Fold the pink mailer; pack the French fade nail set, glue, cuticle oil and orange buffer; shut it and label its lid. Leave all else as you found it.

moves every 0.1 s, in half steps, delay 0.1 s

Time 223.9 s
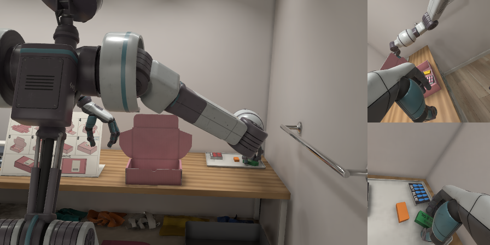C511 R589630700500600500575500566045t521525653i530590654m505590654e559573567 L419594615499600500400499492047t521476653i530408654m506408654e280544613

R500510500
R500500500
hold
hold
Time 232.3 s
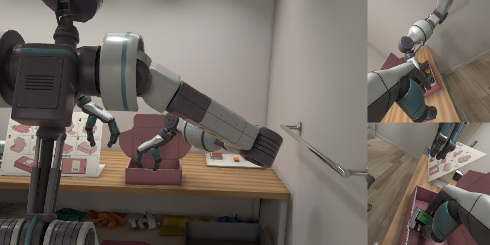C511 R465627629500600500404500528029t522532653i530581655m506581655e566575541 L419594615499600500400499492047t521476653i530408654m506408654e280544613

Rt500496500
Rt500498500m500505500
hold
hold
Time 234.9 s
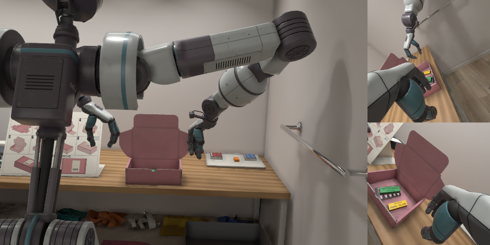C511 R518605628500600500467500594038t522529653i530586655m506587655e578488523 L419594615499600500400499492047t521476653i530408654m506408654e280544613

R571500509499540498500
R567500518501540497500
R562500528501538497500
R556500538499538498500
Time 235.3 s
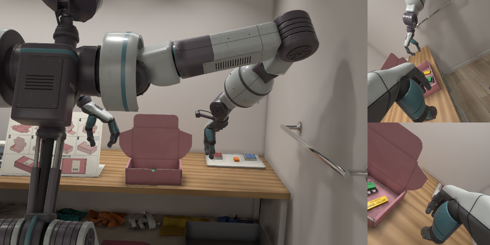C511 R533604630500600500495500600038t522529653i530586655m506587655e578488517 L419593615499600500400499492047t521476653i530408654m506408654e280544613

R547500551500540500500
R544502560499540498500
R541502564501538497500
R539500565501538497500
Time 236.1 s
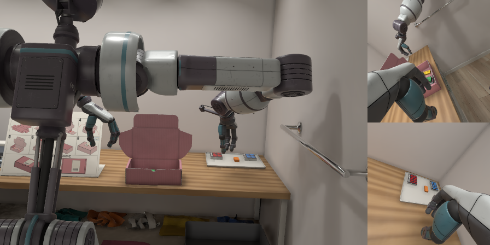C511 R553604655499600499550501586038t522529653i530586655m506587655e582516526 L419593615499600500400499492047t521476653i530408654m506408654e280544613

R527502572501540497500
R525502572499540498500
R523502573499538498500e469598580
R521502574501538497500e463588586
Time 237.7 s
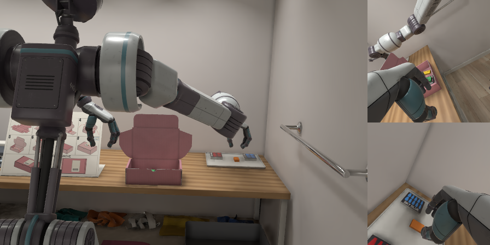C511 R574613713499600499600501496038t522529653i530586655m506587655e545563596 L419594615499600500400499492047t521476653i530408654m506408654e280544613

hold
hold
hold
hold
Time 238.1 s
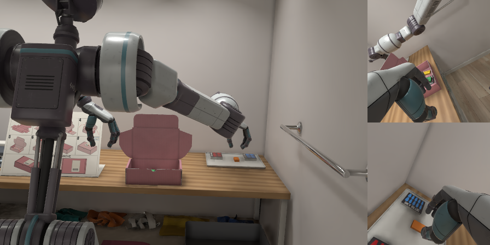C511 R573614713500600500600500495038t522529653i530586655m506587655e543563598 L419593615499600500400499492047t521476653i530408654m506408654e280544613

R498502504
hold
hold
hold
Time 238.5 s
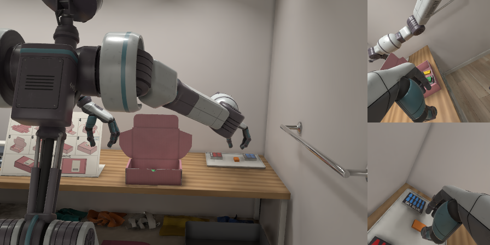C511 R573614713500600500600500495038t522529653i530586655m506587655e543563598 L419594615499600500400499492047t521476653i530408654m506408654e280544613

R502530503500502500500i500501500
R504556507
R503568505
R502554503
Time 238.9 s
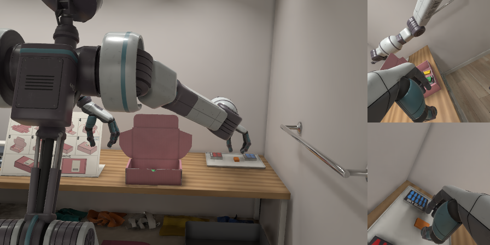C511 R573622714500600500600500495038t522529653i530587655m506587655e541565599 L419594615499600500400499492047t521476653i530408654m506408654e280544613

R500534500
hold
hold
hold
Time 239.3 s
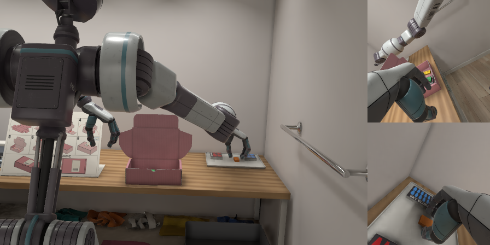C511 R574627714500600500600500494038t522529653i530587655m506587655e539568600 L419593615499600500400499492047t521476653i530408654m506408654e280544613

hold
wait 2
R502498499
hold
hold
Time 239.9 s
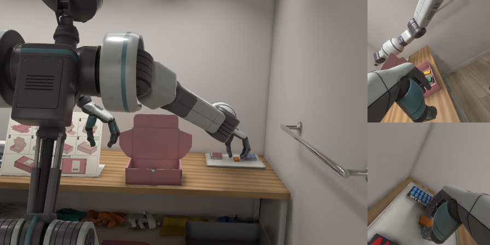C511 R574627714500600500600500495038t522529653i530587655m506587655e539568600 L419594615499600500400499492047t521476653i530408654m506408654e280544613

hold
R500502500
R500508500
R500512500
R500512500
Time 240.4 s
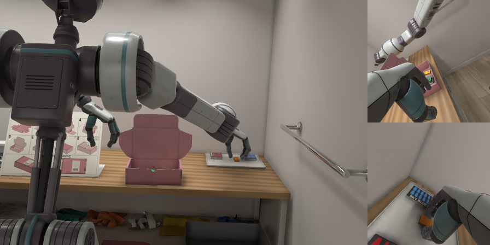C511 R574628714500600500600500494038t522529653i530587655m506587655e539568600 L419593615499600500400499492047t521476653i530408654m506408654e280544613

R500510500
R500512500
R500512500
R500512500
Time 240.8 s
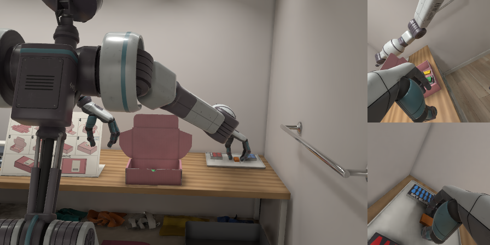C511 R574631714500600500600500495038t522529653i530587655m506587655e538569600 L419593615499600500400499492047t521476653i530408654m506408654e280544613

R500500500
Ri499500500
hold
hold
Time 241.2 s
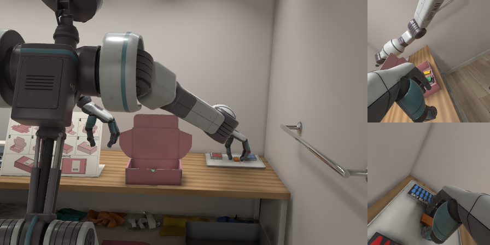C511 R574631714500600500600500495038t521529653i530587655m506587655e538569600 L419594615499600500400499492047t521476653i530408654m506408654e280544613

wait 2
Rt500503500i500497500m500496500
Rt500505500i500495500m500495500
Rt500505500m500495500
Rt500505500i501495500m500495500
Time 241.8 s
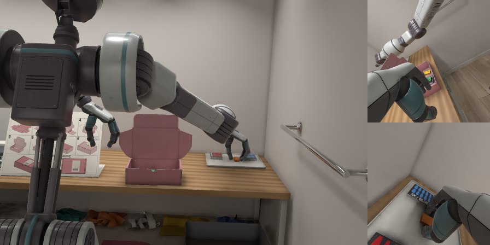C511 R574631714500600500600500495032t522532653i529584655m506583655e538569600 L419593615499600500400499492047t521476653i530408654m506408654e280544613

Rt500504500i501495500m500495500
Rt500504500i500495500m500495500
Rt499505500i500495500m500494500
Rt500502500i500499500m500499500
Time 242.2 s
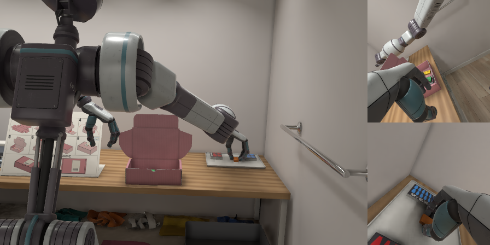C511 R574630714500600500600500495023t522535654i530579655m506578655e538569600 L419593615499600500400499492047t521476653i530408654m506408654e280544613

Rt500506498i500497499m500499499
Rt500511497i500495498m500498498
Rt501512497i500493498m500496498
hold
Rt501511497i499493498m500495498
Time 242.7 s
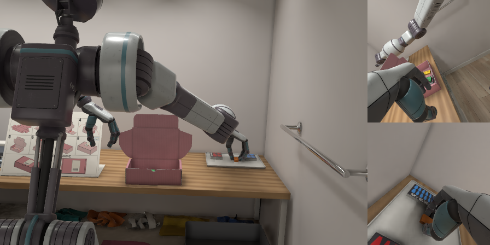C511 R574631714500600500600500495019t522538653i530577654m506577654e538569600 L419594615499600500400499492047t521476653i530408654m506408654e280544613

Ri499493498
hold
R500484500
R500448500
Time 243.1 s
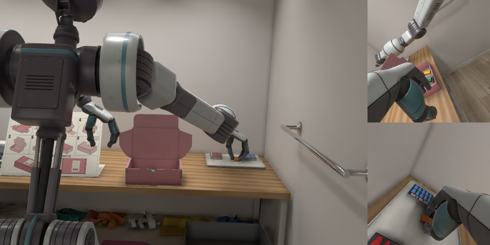C511 R574631714500600500600500495017t522539653i529577654m506576654e538569600 L419593615499600500400499492047t521476653i530408654m506408654e280544613

R497418490500494500500
R490408471500482500500
R485422453498472501500
R483438445499466503500e574482418
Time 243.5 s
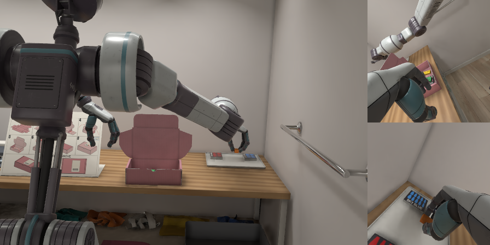C511 R573616712501600500600499500017t522539653i529577654m506576654e544566595 L419594615499600500400499492047t521476653i530408654m506408654e280544613

R480460440499462503500
R479478438498460501500
R477488439498460501500
R477496439499460503500
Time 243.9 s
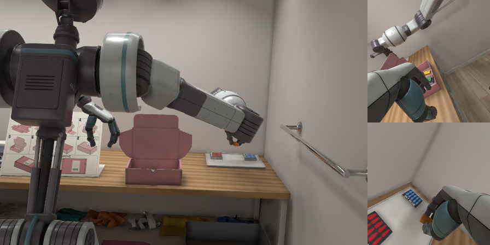C511 R569607700501600500596499526017t522539653i529577654m506576654e559563577 L419594615499600500400499492047t521476653i530408654m506408654e280544613

R479500438499460503500
R479502438498462504500
R479502438498462504500e546448418
R479500438499460503500
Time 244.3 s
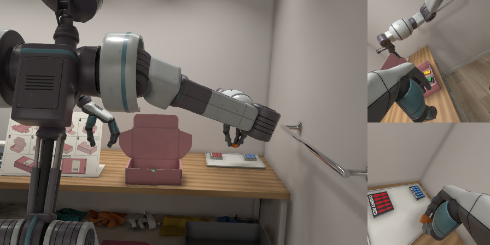C511 R564606687501600500585499552017t522539653i529577654m506576654e569557560 L419593615499600500400499492047t521476653i530408654m506408654e280544613

R479500438499460503500
R479502438499460503500
R479500438499462503500
R479500438499462503500
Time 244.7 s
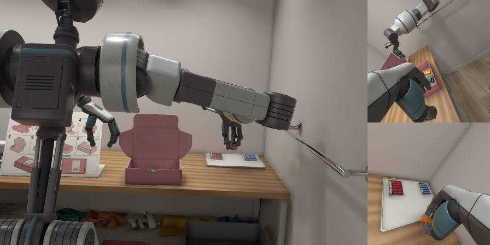C511 R559606674501600500567499574017t522539653i529577654m506576654e577544543 L419593615499600500400499492047t521476653i530408654m506408654e280544613

R477500439499460503500
R475500440499460503500
R474500441499460503500
R472502442499462503500
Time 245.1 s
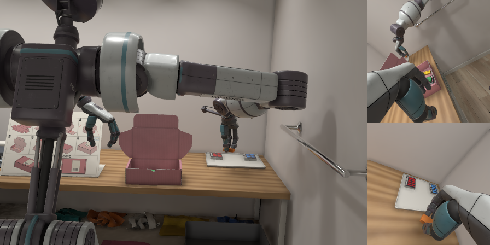C511 R554606661501600500543500590017t522539653i529577654m505576654e582525531 L419593615499600500400499492047t521476653i530408654m506408654e280544613

R470502443499462503500
R468502444499460503500t499509498i500492498
R467500445499460503500
R466500444499462503500
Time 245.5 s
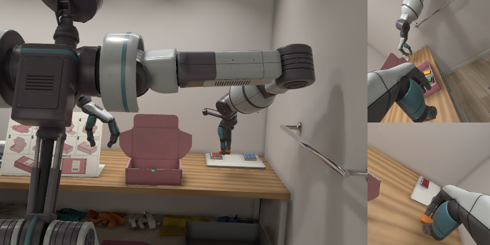C511 R548606649501600500516500599017t522539653i529576654m505576654e582507523 L419594615499600500400499492047t521476653i530408654m506408654e280544613

R466500444499462503500
R467502445498460501500t501511497i500494498m500496499
R466502448498460501500
R464502452499462503500e487444501
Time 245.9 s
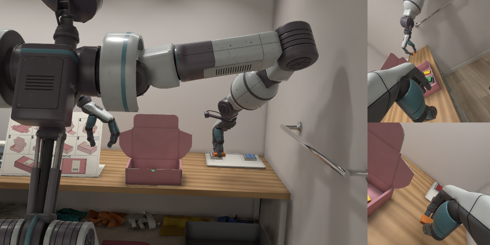C511 R541606637501600500488500599017t520538653i530575654m505576654e580493519 L419593615499600500400499492047t521476653i530408654m506408654e280544613

R457500460499462503500e489456509
R451500474498460501500
R445502482498460501500
R438504491499460503500
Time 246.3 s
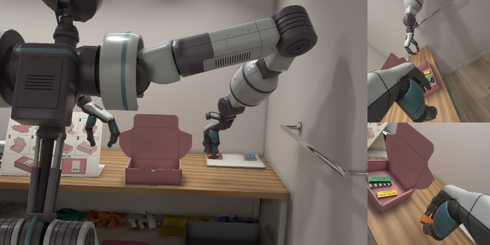C511 R532606629501600500461500592017t520539653i530575654m505576654e577484521 L419593615499600500400499492047t521476653i530408654m506408654e280544613

R435502497499462503500
R436502499499462503500
R435502497500462500500
R430502500500460500500
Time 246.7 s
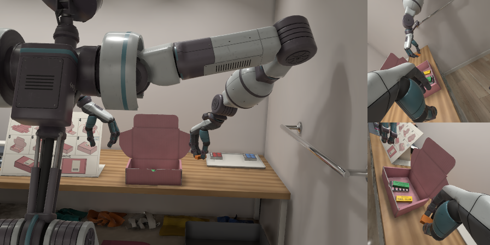C511 R519606628500600500436500577017t521539653i530575654m505576654e580492522 L419594615499600500400499492047t521476653i530408654m506408654e280544613

R427504502498462501500t502510497
R425506503498462501500
R425506503498462501500
R422506503499462503500
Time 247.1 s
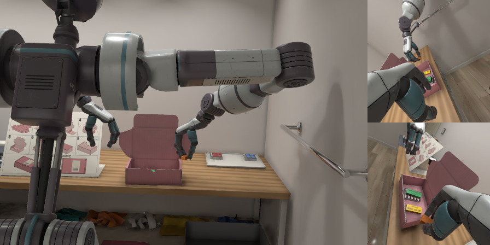C511 R503607628501600500417501556017t521539653i530576654m505576654e582512526 L419593615499600500400499492047t521476653i530408654m506408654e280544613

R425506503500464500500
R433504506500468500500
R451504504500476500500
R475502501
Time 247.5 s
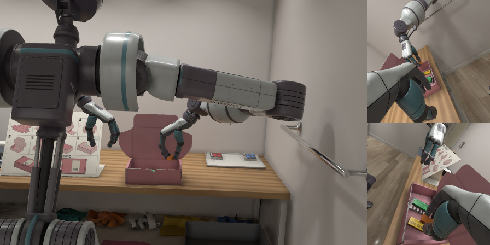C511 R488608628500600500405500532017t521539653i530576654m505576654e580539533 L419593615499600500400499492047t521476653i530408654m506408654e280544613

hold
hold
hold
hold
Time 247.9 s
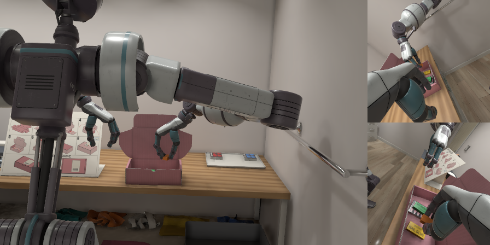C511 R485608629500600500404500528017t521539653i530576654m505576654e578544535 L419593615499600500400499492047t521476653i530408654m506408654e280544613

R500536500
R502568499
R502576499
R501560502500500500500
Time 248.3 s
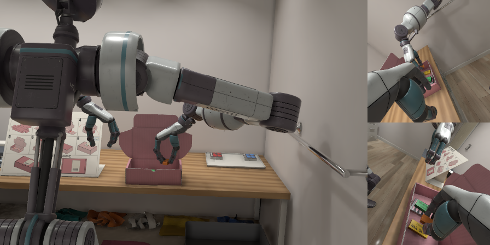C511 R485615628500600500404500528017t521539653i530576654m505576654e578547535 L419594615499600500400499492047t521476653i530408654m506408654e280544613

R500548500
R499536498
R499520498
hold
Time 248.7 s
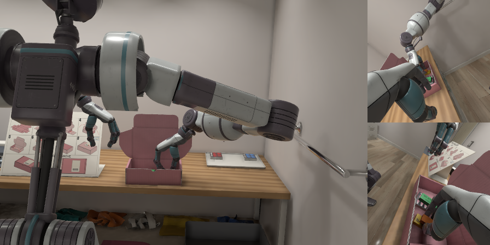C511 R485626629500600500404500528017t521539653i530576654m505576654e576552535 L419593615499600500400499492047t521476653i530408654m506408654e280544613

hold
Rt501508498i500495498m501497499
Rt500503500i500498500m500499500
Rt500499500i500501500m500501500
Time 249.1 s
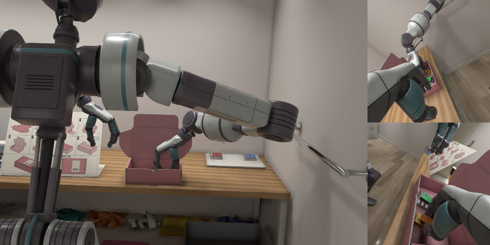C511 R485627628500600500404500528017t521538653i530576654m506576654e576553535 L419593615499600500400499492047t521476653i530408654m506408654e280544613

hold
Ri500501500m500501500
Rt500500499i500501500m500501500
Rt500498500i500503500m500503500
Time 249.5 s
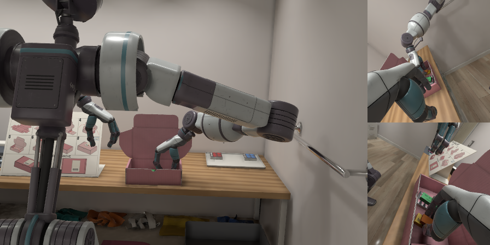C511 R485627628500600500404500528022t521536653i530578654m505578655e576553535 L419594615499600500400499492047t521476653i530408654m506408654e280544613

Rt500494500i500506500m500508500
Ri500506500
Rt500497500m500504500
Ri500501500
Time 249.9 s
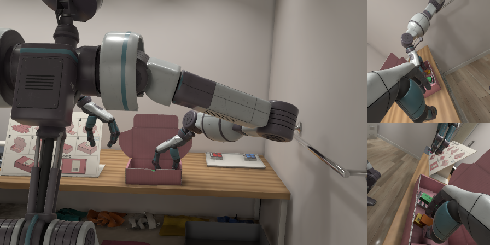C511 R485627628500600500404500528034t521531653i530584654m505585655e576553535 L419594615499600500400499492047t521476653i530408654m506408654e280544613

Rt501501500m500499500
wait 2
R500468500
R501436502
R508414502499496498500
R519414500498492497500
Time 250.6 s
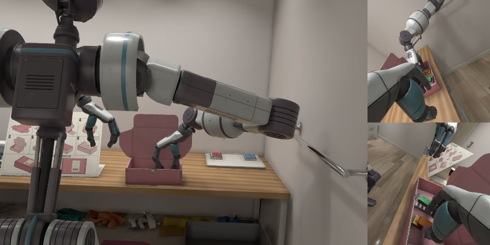C511 R485620629500600500404500528033t522532653i530584654m505584655e577549535 L419593615499600500400499492047t521476653i530408654m506408654e280544613

R542428503498484492500
R560448506498476489500
R562464507497476488500
R553474506497480490500
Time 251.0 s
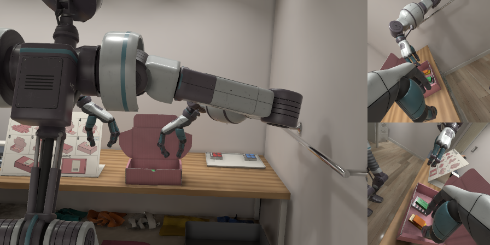C511 R493605629505600500402505517033t522532653i530584654m505584655e579542536 L419593615499600500400499492047t521476653i530408654m506408654e280544613

R530486503497488495500
R512496500498496497500
R502500499
hold
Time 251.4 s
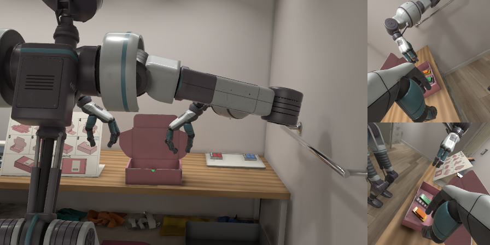C511 R501601630510600499401510508033t522532653i530584654m505584655e579541537 L419594615499600500400499492047t521476653i530408654m506408654e280544613

hold
B498503500
B495509500
B492516500
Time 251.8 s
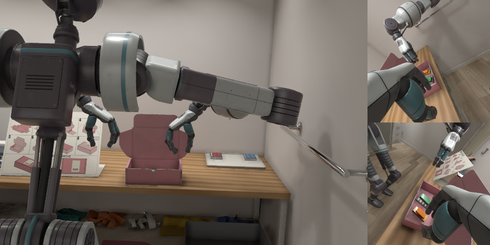C511 R500601629510599499401510508033t522532653i530584654m505584655e578541537 L419594615499600500400499492047t521476653i530408654m506408654e279544613

B489522500
B486528500
B484532500
B483534501
